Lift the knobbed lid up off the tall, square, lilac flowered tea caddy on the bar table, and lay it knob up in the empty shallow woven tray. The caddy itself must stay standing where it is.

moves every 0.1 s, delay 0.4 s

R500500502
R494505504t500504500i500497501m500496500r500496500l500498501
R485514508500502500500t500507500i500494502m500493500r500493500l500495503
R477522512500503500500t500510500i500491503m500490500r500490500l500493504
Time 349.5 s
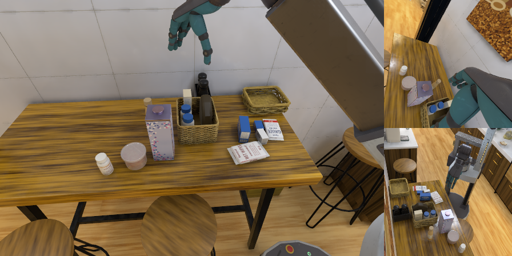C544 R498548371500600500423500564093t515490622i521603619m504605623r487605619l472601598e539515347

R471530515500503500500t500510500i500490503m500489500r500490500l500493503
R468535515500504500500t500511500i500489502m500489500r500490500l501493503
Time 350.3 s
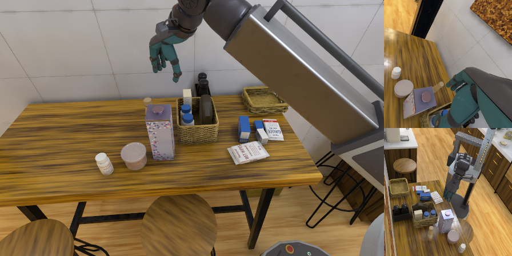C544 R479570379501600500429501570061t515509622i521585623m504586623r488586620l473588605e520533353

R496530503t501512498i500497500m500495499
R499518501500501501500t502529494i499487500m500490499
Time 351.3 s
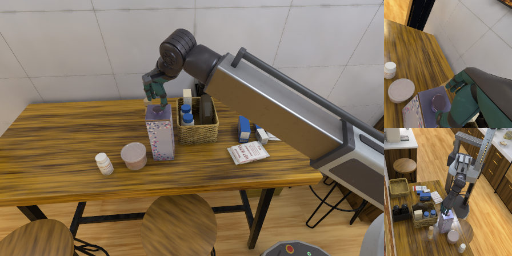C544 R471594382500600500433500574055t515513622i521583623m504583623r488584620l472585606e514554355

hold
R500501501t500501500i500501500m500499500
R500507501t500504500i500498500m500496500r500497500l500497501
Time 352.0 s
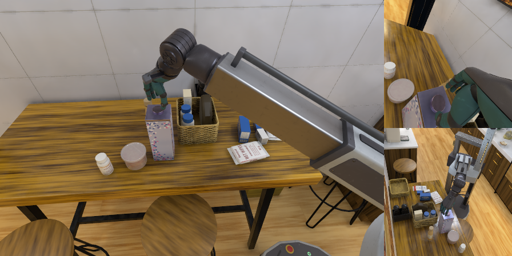C544 R471594383500600500433500574056t515513622i521584623m504583623r488584620l472585606e514554355

R501507501t500499500i500499500m500499500
Rt500503500i500498500m500498500
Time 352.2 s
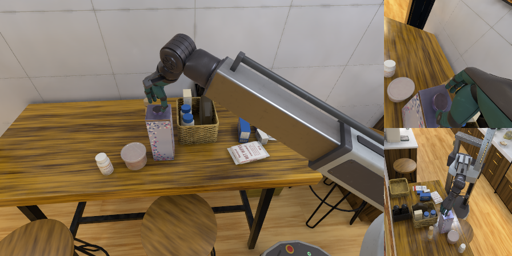C544 R471598383501600501433500574049t515516622i521580623m504580623r488581620l472582606e514558355

Rt500510498i500495499m500497499r500497500l500498500
Rt501513497i500493499m500494499r500493500l500494501
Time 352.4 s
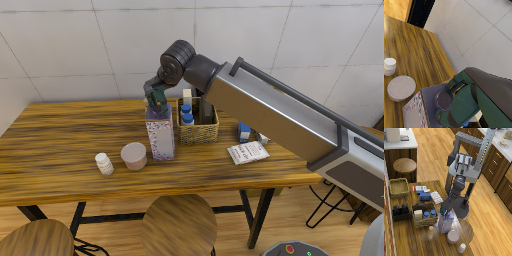C544 R471601382500600500433500574049t515516622i521581623m504580623r488580620l472581607e514559355

Rt500509499i500496500m500495500
Rt500505500m500495500r500494500l500494501
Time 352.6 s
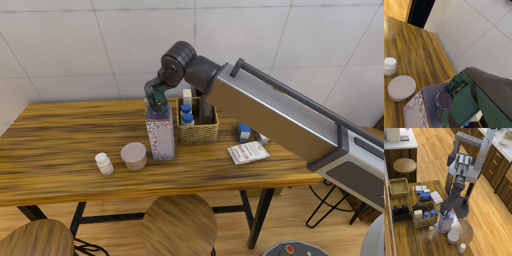C544 R471601382500600500433500574044t516519621i521579623m504578623r488580620l472581607e514560355

Ri500498500r500496500
R499504503t501512497i500494499m500496499l500497500
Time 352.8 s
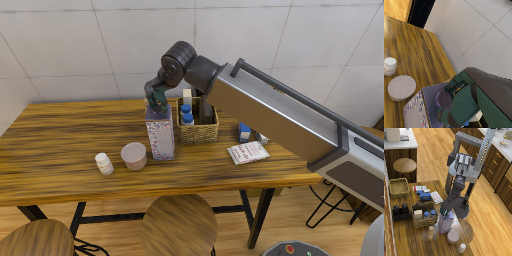C544 R471601382500600500433500574038t516522621i521574622m504576622r488577620l472579607e514560355

R499503503t501518495i500490498m500496499
Rm500497500
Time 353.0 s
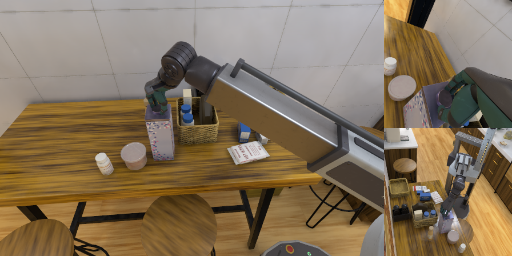C544 R471601382500600500433500574035t516524621i521574623m504574622r488573620l472575608e514560354

Rt502518495i499489498m500493499r500497500l500498500
Rt502518495i499488498l500497500
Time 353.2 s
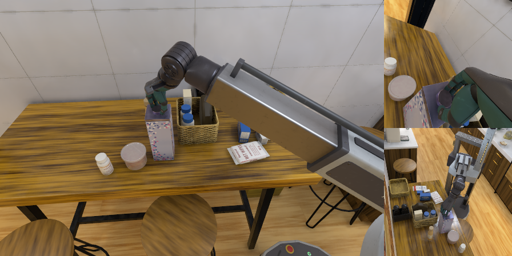C544 R471601382500600500433500574034t516524621i521573623m504572622r488571620l472573608e514560355

Rt502519495
Rr500498500
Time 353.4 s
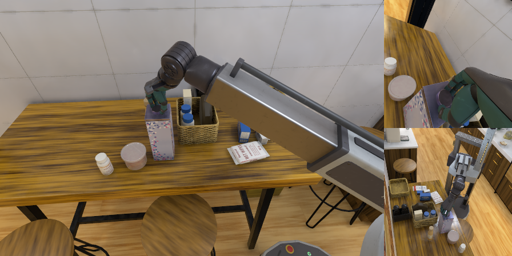C544 R471601382500600500433500574032t515525620i521573622m504571622r488571620l472572608e514560355

Rt502520494
R499500502
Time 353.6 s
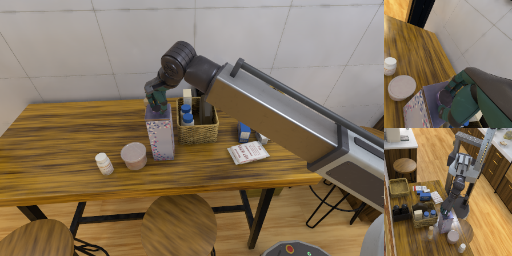C544 R471601382500600500433500574031t515525621i521573622m504570622r488568620l472570608e514560355

R499496502
R500489502
R501482502
R501482501
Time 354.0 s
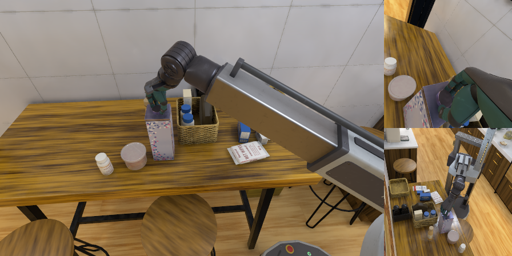C544 R471601382500600500433500574031t515525621i521573622m504570622r488567620l472569608e514560355

R500486501
R500492501
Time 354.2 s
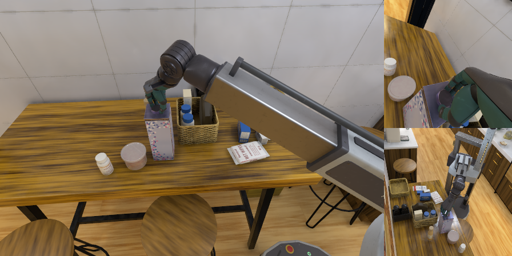C544 R471599382500600500433500574031t515526621i521573623m504570622r488567620l472569608e514558355

hold
hold
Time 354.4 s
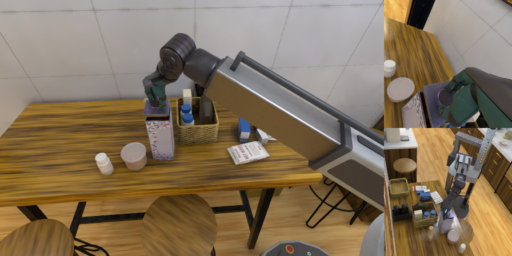C544 R471595383500600500433500574031t516526621i521573623m504570622r488567620l472569608e514554355

hold
R512497509
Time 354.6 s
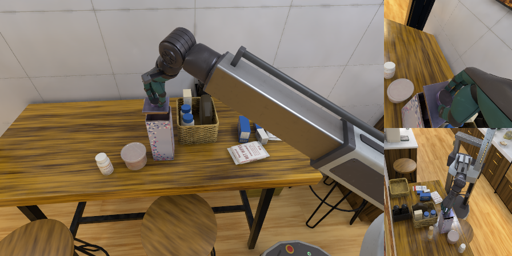C544 R471593382500600500433500574031t516526621i521573623m504570622r488567620l472569608e513553355

R524494517
R536495524
R542499528
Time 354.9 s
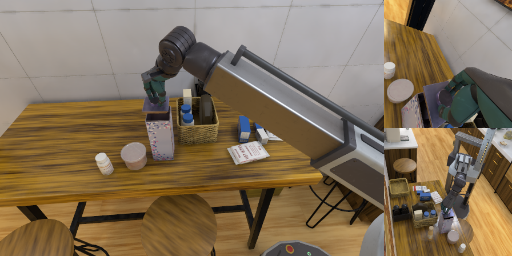C544 R471593382500600500433500574031t516526621i521573623m504570622r488567620l472569608e513552355

R545500531
R545500531500499500500
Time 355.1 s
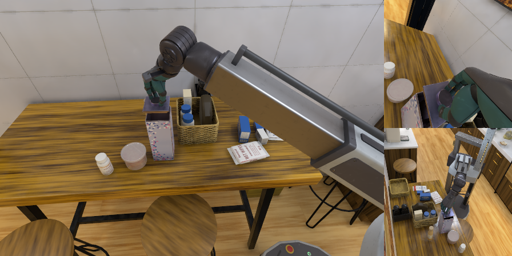C544 R474592385500600500433500574031t516526621i521573623m504570622r488567620l472569608e518551358

R545500531
R545499531
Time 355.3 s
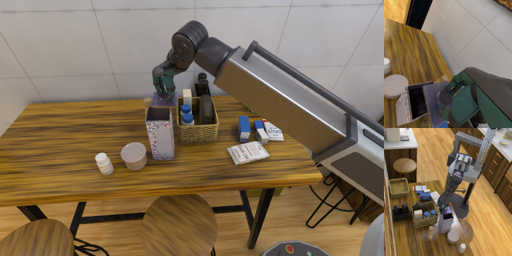C544 R483591390500600500433500574031t516526621i521573623m504570622r488567620l472569608e526552362

R544499530
R545500530500499499500
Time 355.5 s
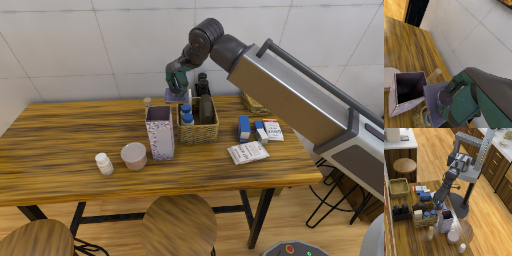C544 R492591397500600500432500574031t516526621i521573623m504570622r488567620l472569608e535552368

R545501530
R545500531
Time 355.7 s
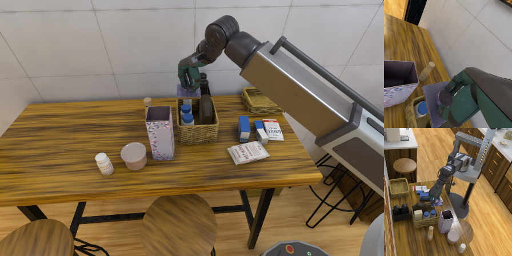C544 R502591404500600500432499573031t516526621i521573623m504570622r488567620l472569608e544552374

R544500531500500500500
R544500530500499500500
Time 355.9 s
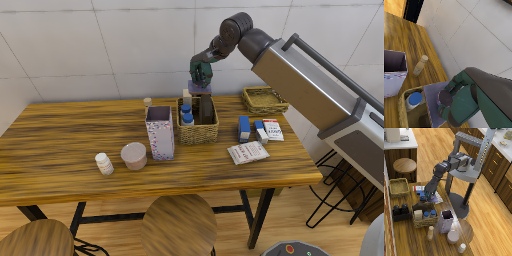C544 R512591410500600500432499573031t516526621i521573623m504570622r488567620l472569608e553552379

R545500530
R545500530
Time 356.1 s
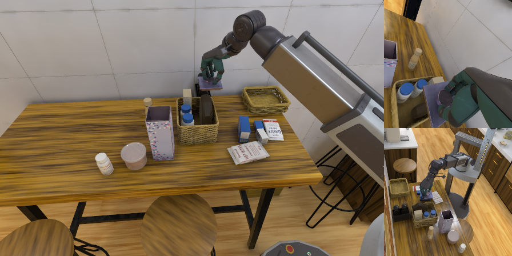C544 R522591417500600500431500572031t516526621i521573623m504570622r488567620l472569608e562552385

R544500530
R544500530500499500500
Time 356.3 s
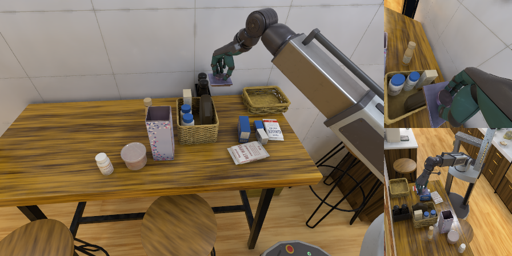C544 R532591424500600500431500572031t516526621i521573623m504570622r488567620l472569608e570552390

R544502530
R544504530
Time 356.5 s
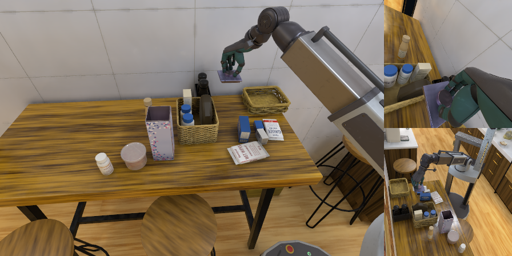C544 R542591430500600500430500572031t516526621i521573623m504570622r488567620l472569608e579552396

R544507530500500499500
R543511529500499499500
